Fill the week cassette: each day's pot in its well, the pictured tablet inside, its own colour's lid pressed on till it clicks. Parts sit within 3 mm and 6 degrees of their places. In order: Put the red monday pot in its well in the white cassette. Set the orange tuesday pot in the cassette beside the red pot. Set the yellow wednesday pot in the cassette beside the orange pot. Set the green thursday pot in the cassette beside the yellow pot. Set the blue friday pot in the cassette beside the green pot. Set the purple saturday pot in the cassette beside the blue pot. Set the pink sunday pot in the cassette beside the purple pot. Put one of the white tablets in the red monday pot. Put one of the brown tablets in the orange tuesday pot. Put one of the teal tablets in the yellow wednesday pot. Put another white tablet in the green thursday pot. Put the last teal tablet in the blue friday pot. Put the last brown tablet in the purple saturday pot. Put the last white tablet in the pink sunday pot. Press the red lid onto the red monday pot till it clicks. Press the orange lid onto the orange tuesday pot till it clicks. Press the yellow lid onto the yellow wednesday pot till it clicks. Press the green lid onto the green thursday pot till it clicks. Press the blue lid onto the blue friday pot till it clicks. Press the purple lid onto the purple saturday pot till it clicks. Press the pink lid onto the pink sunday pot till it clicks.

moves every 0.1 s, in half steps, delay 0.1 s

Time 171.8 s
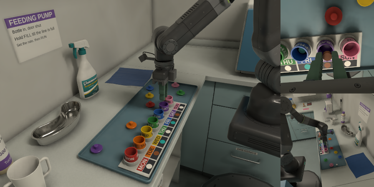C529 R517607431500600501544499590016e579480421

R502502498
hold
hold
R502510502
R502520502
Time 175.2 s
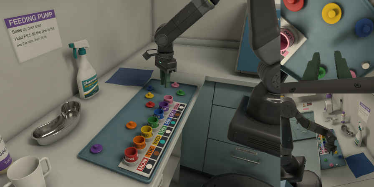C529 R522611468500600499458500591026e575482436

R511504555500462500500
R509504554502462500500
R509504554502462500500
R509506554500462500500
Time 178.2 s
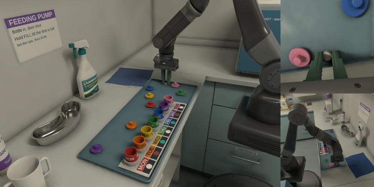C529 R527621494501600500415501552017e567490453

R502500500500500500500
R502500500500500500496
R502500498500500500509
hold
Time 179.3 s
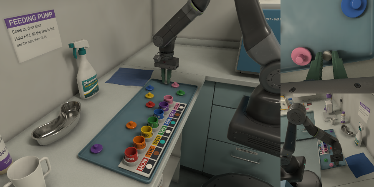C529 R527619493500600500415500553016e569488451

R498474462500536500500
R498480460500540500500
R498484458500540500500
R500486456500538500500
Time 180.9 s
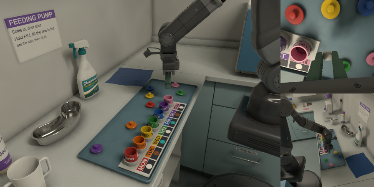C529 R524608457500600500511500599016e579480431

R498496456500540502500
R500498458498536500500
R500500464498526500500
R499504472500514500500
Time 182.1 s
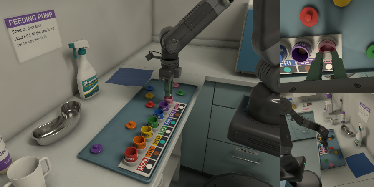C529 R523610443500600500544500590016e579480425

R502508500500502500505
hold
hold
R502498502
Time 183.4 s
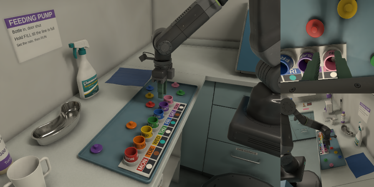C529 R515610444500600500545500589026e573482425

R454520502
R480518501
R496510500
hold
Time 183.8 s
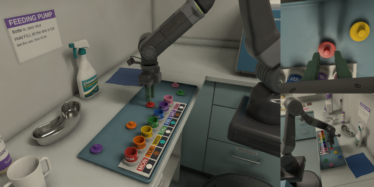C529 R504614444500600500545500589026e564487426

R502500502
hold
R502500500
R502510500
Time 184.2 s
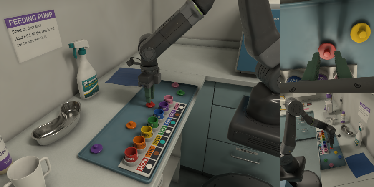C529 R504615444500600500545500589026e563488426

R502522500
R502524502
R502516500
R504508500
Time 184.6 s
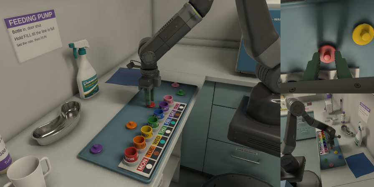C529 R504619444500600500545500589026e560489426

hold
hold
R502498500500500500484
hold
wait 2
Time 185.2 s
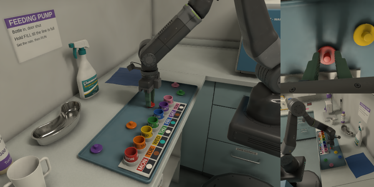C529 R504620444500600500545500589026e560490426

hold
hold
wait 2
R502486500
R500472494
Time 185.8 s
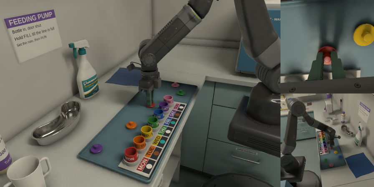C529 R504620444500600500545500589013e560490426

R494456470
R489450445
R484458419
R481472403
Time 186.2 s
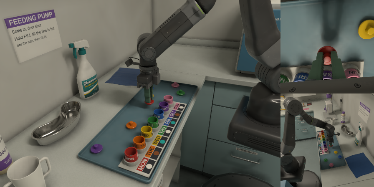C529 R502612438500600500545500589013e565487423

R478484395
R476488393
R476490393
R476490395
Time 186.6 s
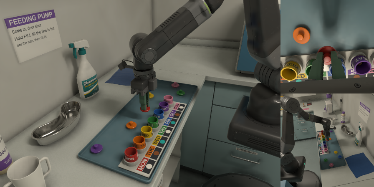C529 R497608416500600501545499589013e565487413

R478492395
R478492395
R478490395
R478492397
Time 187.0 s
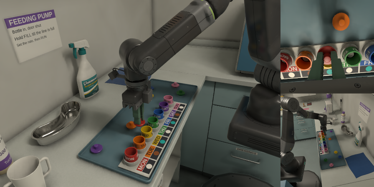C529 R492606393500600501545499589013e563490403

R479498403
R481504415
R489512443
R494514470
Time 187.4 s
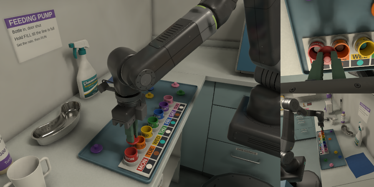C529 R487606372500600501545499589013e560495393

R497510490
R500502498498498502500
hold
hold
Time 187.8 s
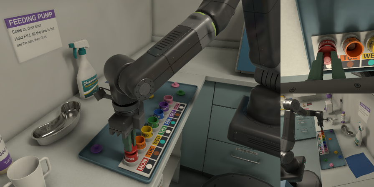C529 R486608368500600500544500590013e559497390

R502504502
R502510502
R502514502
R502514502
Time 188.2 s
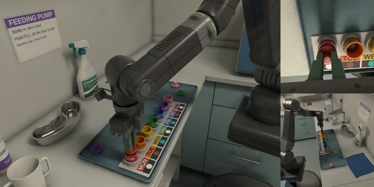C529 R486609368500600500544500590013e559497390

R502514502
R502516502
R502520502
R502522502
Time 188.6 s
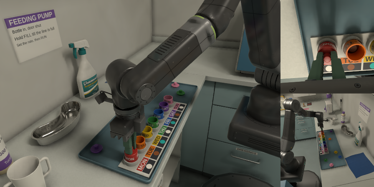C529 R486611368499600500544501590013e558498390

hold
R502522502
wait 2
R502510502
R502500502500502498514
R502498502
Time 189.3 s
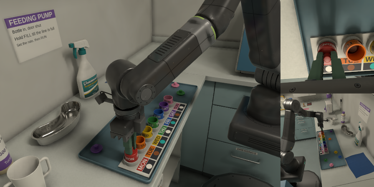C529 R486611368499600500544500590013e557498390

hold
hold
hold
hold
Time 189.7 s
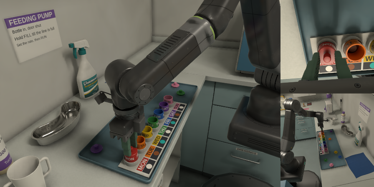C529 R486611368500600500545500589027e557498390

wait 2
R502486502
R502472502
R502458508
R501456520
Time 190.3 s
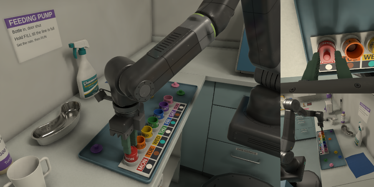C529 R486608368500600500545500589027e559497391

R498476544
R498502568
R499520588
R497524598
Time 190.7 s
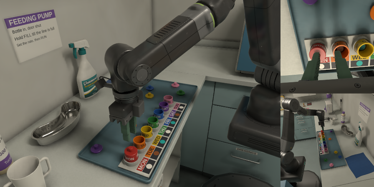C529 R485604377500600500545500589027e560494396

R498526604
R497528602
R499526592
R500524578
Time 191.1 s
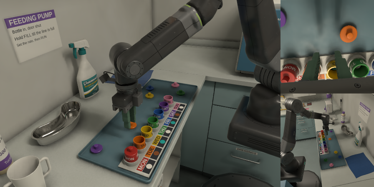C529 R485610398500600499545500589027e557493405

R499520550
R501516524
R502508506
R502502502
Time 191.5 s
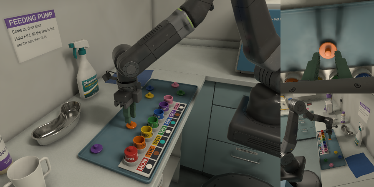C529 R484614410500600500545500589027e554495409

hold
hold
R504512500
R504522500
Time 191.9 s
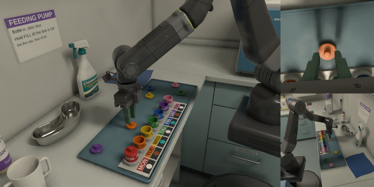C529 R484615410500600500545500589027e554495409

R504524500
R502516502
hold
hold
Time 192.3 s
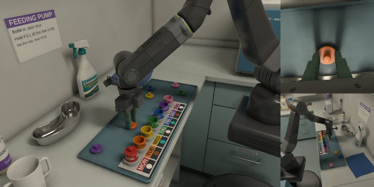C529 R484620410500600500545500589027e551497409

R502498500500500502484
hold
hold
hold
hold
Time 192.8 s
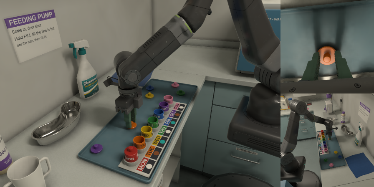C529 R484620410499600500545500589027e551497409

hold
hold
hold
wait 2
R504486498
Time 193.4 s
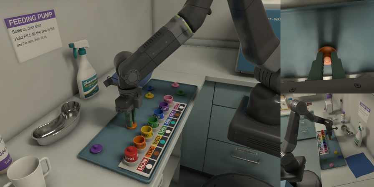C529 R484620410499600500545500589013e551497409

R506472494
R509452474
R515442449
R522448423
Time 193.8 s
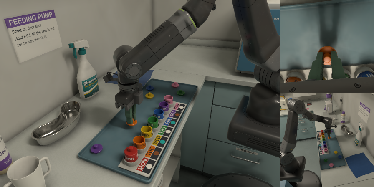C529 R485613406499600500545500589013e555494408

R525462409
R525478405
R523490415
R519504441
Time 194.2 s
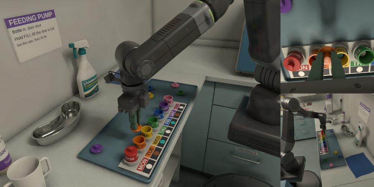C529 R490606387499600500545500589013e562491401

R510512469
R505510490
hold
hold
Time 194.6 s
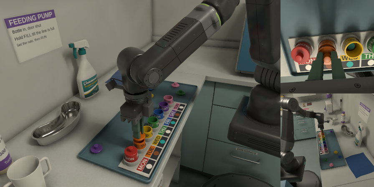C529 R492608381500600500545500589013e563492397

hold
R500506500
R500512500500498498500
R502514500
R502512502
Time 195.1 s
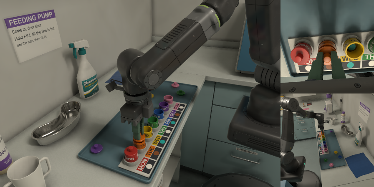C529 R492609380500600500544500590013e562492397

R502514502
R502518502
R502520502
R502522502
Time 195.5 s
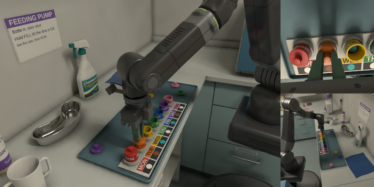C529 R492611380500600500544500590013e561493396

hold
hold
R502510502
R502500502500500500514
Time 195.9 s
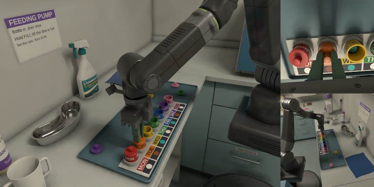C529 R492611380500600500544500590013e561493396

R502498502
hold
hold
hold
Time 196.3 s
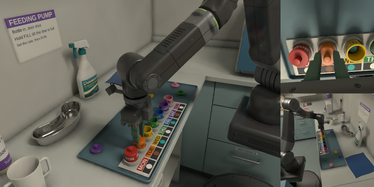C529 R492611381500600500544500590027e561493396

hold
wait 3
R502486500
R502472502
R502458504
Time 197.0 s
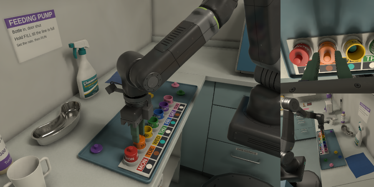C529 R492609380500600500544500590027e562493397

R503452512
R508466532
R511490555
R512506579
